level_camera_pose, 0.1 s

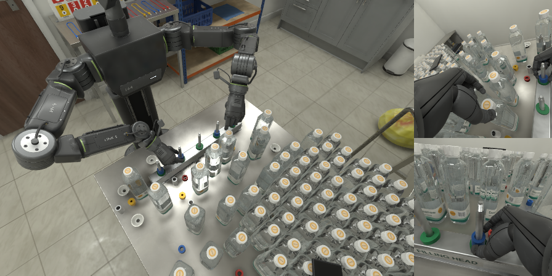R -92 747 420, 51 81 29, 50 0 -87, 13, tips 13 21 104, 13 54 106, 6 38 52, -8 36 47, -19 35 43. L 84 574 468, -14 99 1, 4 0 100, 21, tips 13 -16 105, 13 -63 106, 5 -36 62, -8 -34 55, -18 -33 50. Base. Camera 823, 2 82 57, 100 -3 0
R477687355551581529550500413013t500500500i500500500m500500500r500500500l500500500 L521643367486599501504500600021t500500500i500500500m500500500r500500500l500500500 B500500500

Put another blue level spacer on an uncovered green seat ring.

R477683355551581529550500413015t500498500i500502500r500499500l500499500 Lr500500499
